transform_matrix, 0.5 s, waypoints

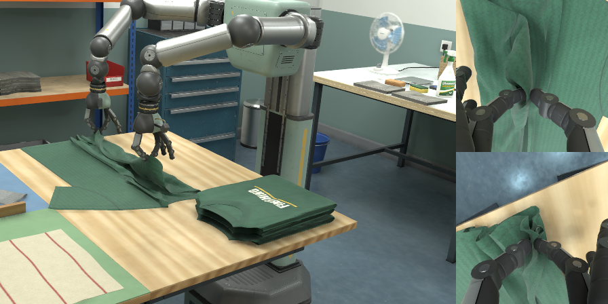R 575 -310 52, 0 -1 -100, -95 30 0, 0, tips 0 -9 146, 23 87 141, 0 9 148, -23 78 145. L 654 168 104, 0 0 -100, 100 1 0, 0, tips 0 6 142, 23 -79 144, 0 -11 145, -23 -79 144. Base. Camera 1603 1670 733, -61 -72 -32, -78 63 8
right matrix: -0.304 -0.953 -0.005 0.575 -0.953 0.304 -0.007 -0.310 0.008 0.003 -1.000 0.052; gripper: 0.000; thumb: 0.000 -0.009 0.146; index: 0.023 0.087 0.141; middle: 0.000 0.009 0.148; ring: -0.023 0.078 0.145
left matrix: -0.009 1.000 0.003 0.654 1.000 0.009 0.004 0.168 0.004 0.003 -1.000 0.104; gripper: 0.000; thumb: 0.000 0.006 0.142; index: 0.023 -0.079 0.144; middle: 0.000 -0.011 0.145; ring: -0.023 -0.079 0.144
base: 0.000 0.000 0.000

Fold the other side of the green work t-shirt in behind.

right matrix: -0.233 -0.972 -0.004 0.545 -0.972 0.233 -0.006 -0.312 0.007 0.002 -1.000 0.072; thumb: 0.000 0.011 0.136; index: 0.023 0.089 0.140; middle: 0.000 -0.020 0.132
left matrix: -0.009 1.000 -0.006 0.592 1.000 0.009 -0.004 0.167 -0.004 -0.006 -1.000 0.126; thumb: 0.000 -0.007 0.135; middle: 0.000 0.005 0.137
